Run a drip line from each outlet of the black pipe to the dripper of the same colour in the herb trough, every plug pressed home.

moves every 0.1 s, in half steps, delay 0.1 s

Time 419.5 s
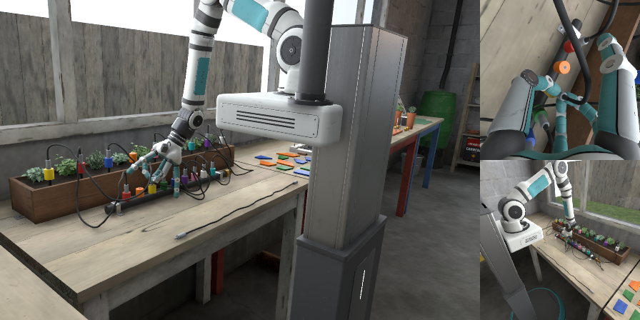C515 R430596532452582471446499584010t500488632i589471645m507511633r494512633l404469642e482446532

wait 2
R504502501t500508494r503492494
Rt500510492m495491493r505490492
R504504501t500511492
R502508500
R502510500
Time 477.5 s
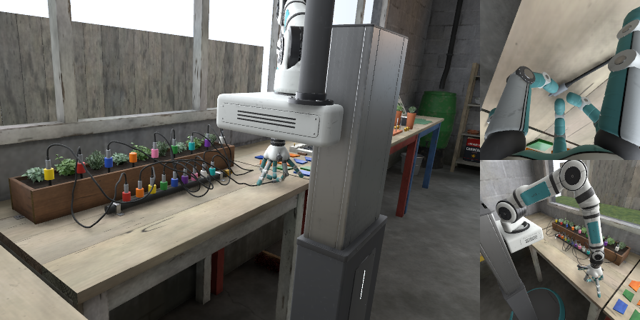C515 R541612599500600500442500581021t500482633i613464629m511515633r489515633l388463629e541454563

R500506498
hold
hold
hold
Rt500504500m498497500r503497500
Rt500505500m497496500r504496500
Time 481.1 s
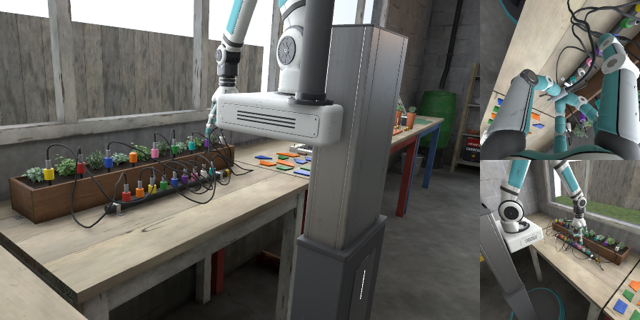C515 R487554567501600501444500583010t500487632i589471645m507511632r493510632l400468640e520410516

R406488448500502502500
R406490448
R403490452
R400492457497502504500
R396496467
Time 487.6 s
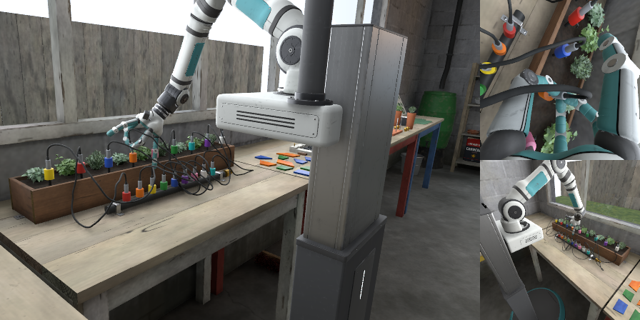C515 R408573549442574468449497586010t500487632i589471645m506511632r493512633l400468640e486440532

R504504503
R508502503
R508502503
R508502503
R508500503
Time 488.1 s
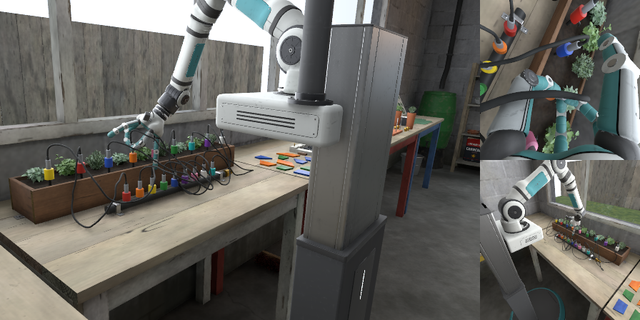C515 R409573549442575468449497586010t500488632i589471645m507511632r494512633l400468640e486441532

hold
hold
hold
R504502503t500510493i501499500m495492494r504490493
Rt500511491m495491493r505489491
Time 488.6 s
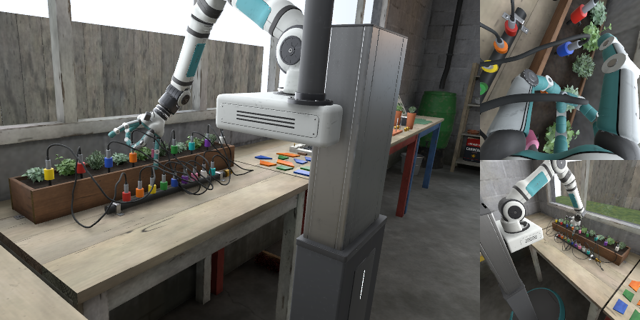C515 R409573549442575468449497586010t500488632i589471645m507511632r494512633l400468640e486441532

R504504501
R504506501i499500500
R504510501
R502510502t500511492
R502508502
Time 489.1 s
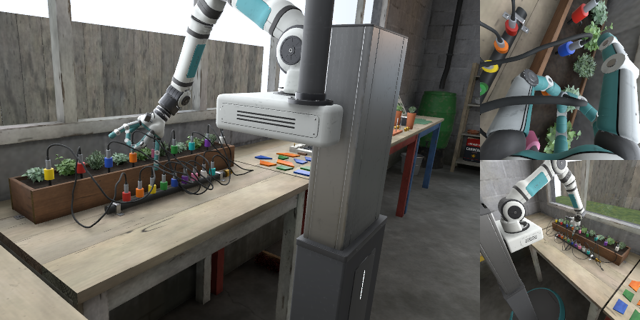C515 R409574549442575468449497586010t500488632i589471645m508510632r495513633l400468640e486441533

hold
hold
R502502500504506489500t500510493i502499499m495492494r504490492l499499499
R502498498510512477500t500504497i510497495m497496497r501494496l496498497
R502494498511512472500t500498500i518495490m501501500r497499499l493497494
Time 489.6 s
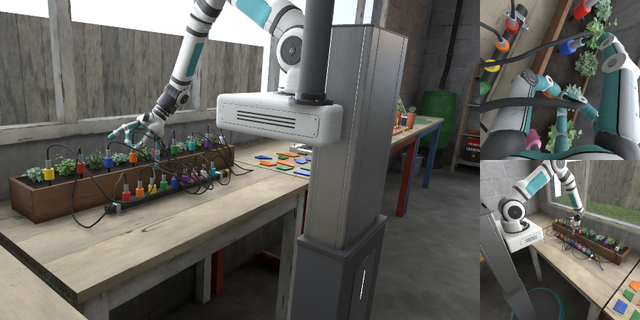C515 R409575549445579472452497588010t500488632i590471644m508510632r495512633l400468640e486440531

R504490499512512470500t500496501m502503501r496501500
R502488498512514470500i512496491r495501500
R500486498514514470500t500497500i507497493l495499496
R500486500512510470500t500499500i506498494r498501500
R500488500512508470500
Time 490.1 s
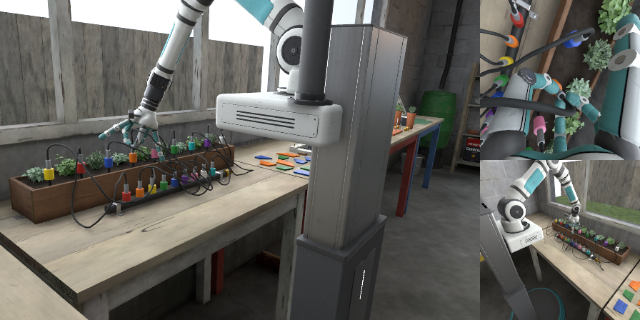C515 R410573549467594487462499592017t500483633i609465632m510513633r490513633l396466637e484435522

R502488500512506470500t500501500
R502488500510502469500l496499497
R504488501510500467500
R504490501510500469500r501500500l496499497
R502492502508502481500l496498496
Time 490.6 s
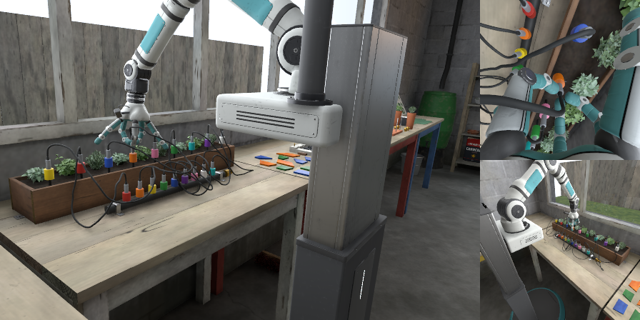C515 R410570550494600497464500593017t500484633i612464629m510513633r490513633l392465633e479436517

Rl496498496
hold
hold
Rl497499497
hold
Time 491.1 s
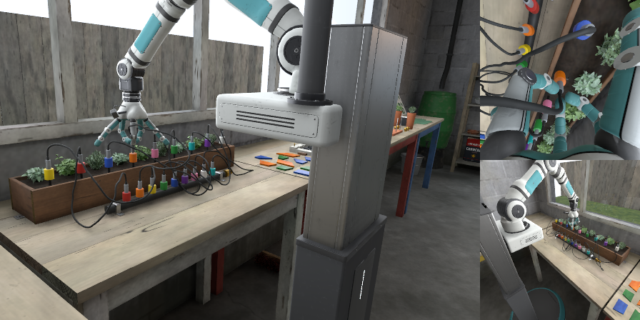C515 R410570550500600500465500594016t500484633i612464629m510513633r491513633l389464631e477438515

hold
hold
hold
hold
hold
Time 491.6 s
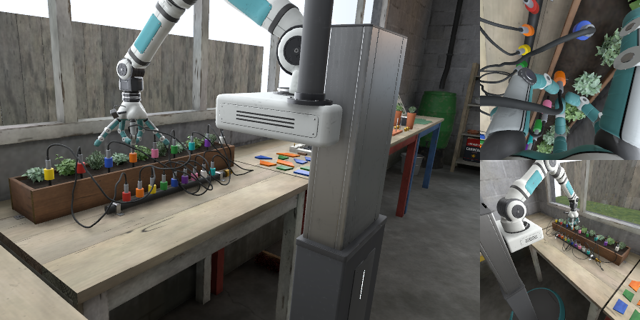C515 R410570550500600500465500594016t500484633i612464629m510513633r491513633l389464631e477438515

hold
hold
hold
R504498499t500501500m499499500r500499500l498500498
R502498498t500504500m497496500r502496500
R502498498t500505500r503496500
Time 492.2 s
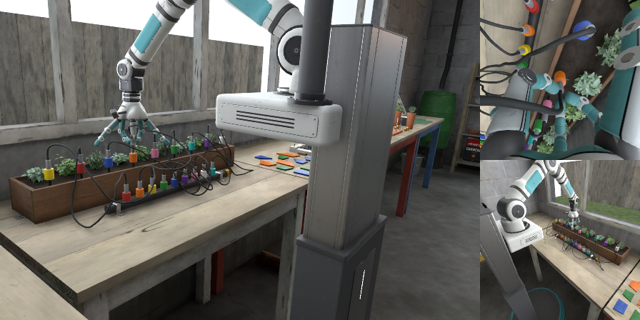C515 R410570550500600500465500594016t500485633i612464629m509513633r491513633l389464631e477438515

R502500498t500505500m497496500r503496500l498499498
R504500501t500505500m497495500r503496500
R504502501t500499500m498498500r503496500
R504506503t500499500m499499499
R506514501t500505497i499500501m496495495r503496496l500500499
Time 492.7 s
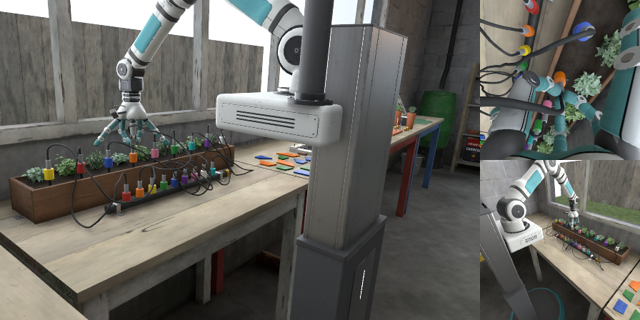C515 R410570550500600500465500594007t500489633i612464629m507509635r493509634l388464630e477438515

R508520499i498500502m496496496l501500501
R508524499
R506520499i497501503
Ri496501504l500501500
hold
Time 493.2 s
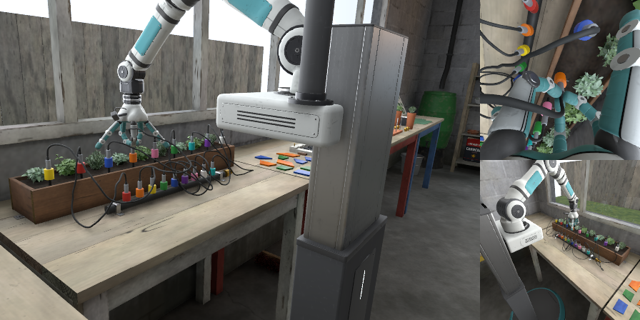C515 R411572550499600500465500594006t500491631i610464632m507510633r493509633l390464632e476439516

Rt500505498i496501503m495494496r504495496l501501501
Ri500501500l503501502
Rt500506497i501500500m495493495r505494495l504501503
Ri498501501m494492495
Ri497501502m494492494r505493494l504501503
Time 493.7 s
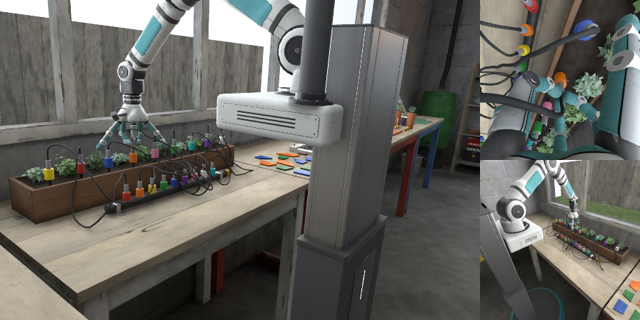C515 R411572550499600500465500594006t500491631i608465633m507510633r493509633l394466635e476439516

Rt500507496i499500501
hold
Rt500508495i504499497m493491493r506492493l503501502
hold
Rt500509494m493490492r507491492l503501502
hold
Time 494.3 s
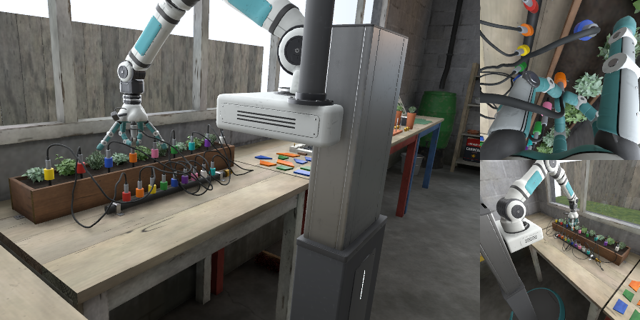C515 R411572550499600500465500594006t500491631i606466635m507510633r493509633l399467638e476439516

R504506499t500503497i502499498m496495495r503496495l498499498
R502502500t500493501i504498496m502503498r497505498l492497494
R502500500t500486502m506509499r493510499l489496492
R504494501t500485503m507510500r493511501l490497492
R509482504t500487502
R515468509500498500500t500492501m502503501r498503501
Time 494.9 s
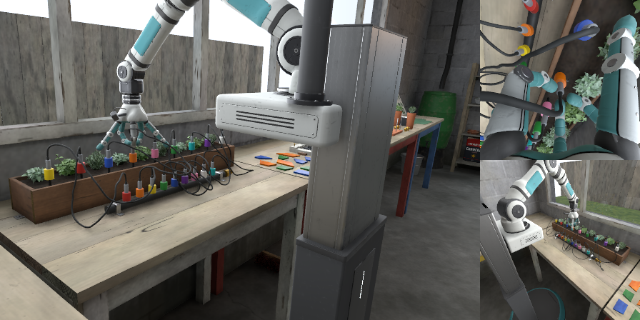C515 R411572550500600500465500594027t500478633i606465635m513517632r487517632l389464631e476439516

R516448511500492500500
R516432511500484500500
R513414506500474500500t500500501
R518406499500466500500t500501500
R536412482500464500500t500503500
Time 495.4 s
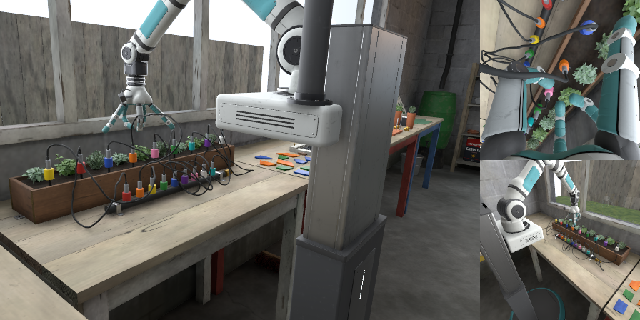C515 R414555552500600500451500587034t500472634i606465635m514519633r486519633l387464629e483430514

R559432464500464500500t500504499
R576462449500464500500
R586486438500466500500
R587498435500470498500
R587498435498476498500
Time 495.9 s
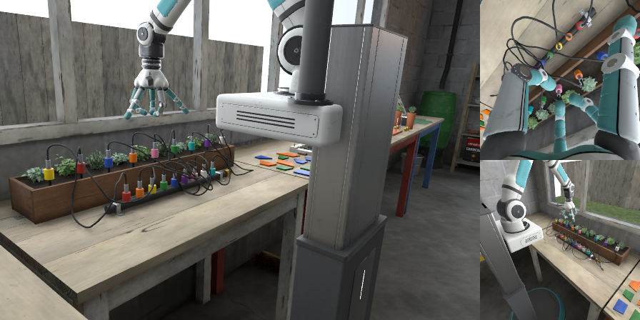C515 R431543540499600500426499567031t500476633i606465635m514519633r486519633l387464629e499415505

R589498437
R589498437
R584500440500500500500
R577500445
R565498453
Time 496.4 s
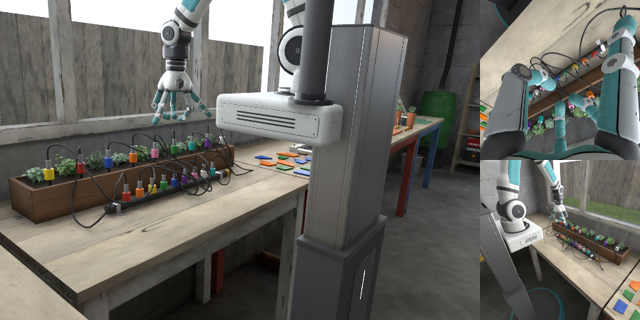C515 R454543523499600500420499561031t500476633i606465635m514519633r486519633l387464629e515405495

R554498461
R540500473
R528500483
R516498491
hold
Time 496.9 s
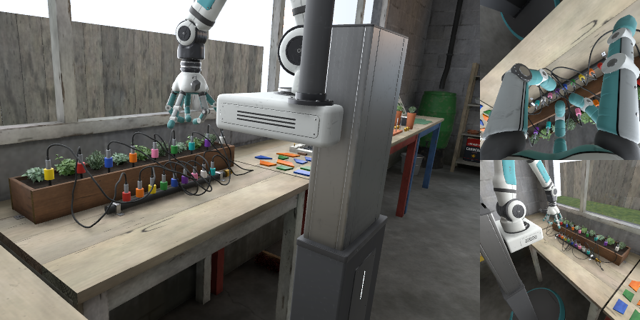C515 R465543515500600500421500561031t500476633i606465635m514519633r486519633l387464629e525402489

hold
hold
hold
hold
hold
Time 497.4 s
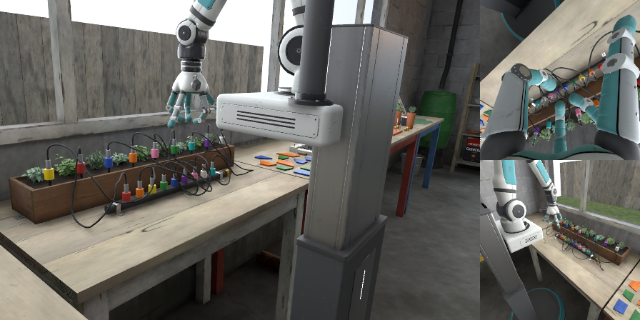C515 R465543515500600500421500561031t500476633i606465635m514519633r486519633l387464629e525402489

hold
hold
hold
hold
hold
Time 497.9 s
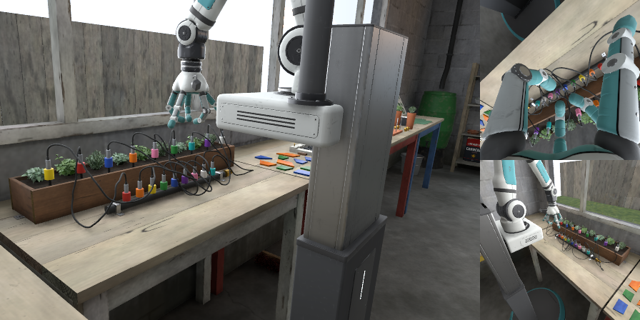C515 R465543515500600500421500561031t500476633i606465635m514519633r486519633l387464629e525402489

done
